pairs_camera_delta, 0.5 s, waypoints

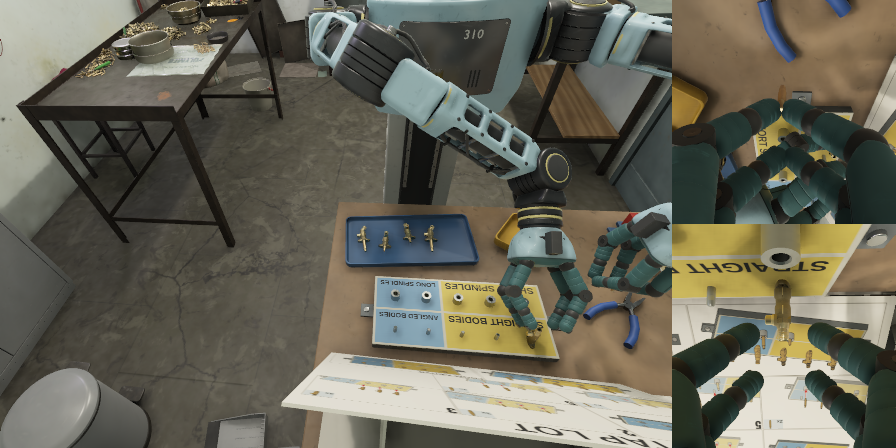R 299 139 524, -7 98 -17, 99 5 -13, 30, tips 19 -23 131, 19 23 131, -19 23 131, -19 -23 131. L 395 77 518, -19 63 76, -11 75 -65, 0, tips 18 6 131, 19 -9 131, -19 -5 131, -19 7 131. Base. Camera 567, -6 -67 -74

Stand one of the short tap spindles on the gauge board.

R: position x=-46 y=-113 z=+40 rotation rx=+7.4 ry=-3.4 rz=-3.6 grip=-17 thumb thumb_x=+0 thumb_y=+7 thumb_z=-1 index index_x=+0 index_y=-9 index_z=-2 middle middle_x=+0 middle_y=-9 middle_z=-2 ring ring_x=+0 ring_y=+8 ring_z=-2 | L: position x=-8 y=+0 z=+2 thumb thumb_x=+0 thumb_y=-4 thumb_z=-2 index index_x=-1 index_y=+8 index_z=-3 middle middle_x=+0 middle_y=+6 middle_z=-2 ring ring_x=+0 ring_y=-6 ring_z=-2 | base forward=+0 left=+0 turn_left=+0.0
